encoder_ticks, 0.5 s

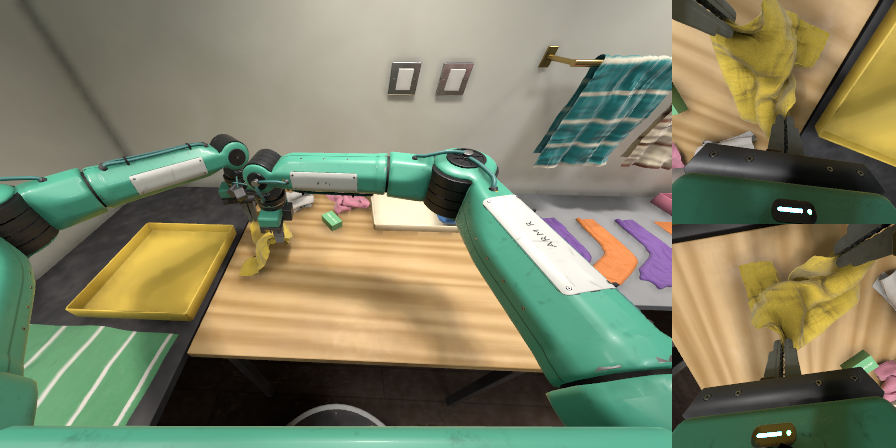R joints 93 -3 -95 77 -87 84 -10, 564 157 890, 3 2 -100, 100 0 3, 3. L joints 92 43 -94 89 92 -87 -123, 650 256 886, -1 -2 -100, -20 98 -2, 2. Torso joints 544. Base. Head 0 43. Camera 139 3 1340, 73 0 -69, 0 -100 0
3109,2015,971,2927,1053,3007,1934,3,3093,2540,982,3062,3099,1057,649,2,544,0,0,2048,2049,2538

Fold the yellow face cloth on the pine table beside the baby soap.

3162,2094,1013,3070,1049,2995,2122,2,3129,2517,1025,3046,3176,983,735,2,544,0,0,2048,2049,2538
